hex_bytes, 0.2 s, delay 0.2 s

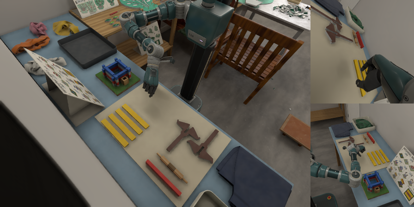R 14 706 564, -21 96 -18, 8 -17 -98, 17, tips 15 24 125, 15 69 126, 7 44 74, -9 40 66, -21 39 59. Base. Camera 835, 5 82 57, 100 -6 0

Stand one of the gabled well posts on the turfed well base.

951A7D8837AC755630D0D800800800800800800800800800800800800800800800800800800
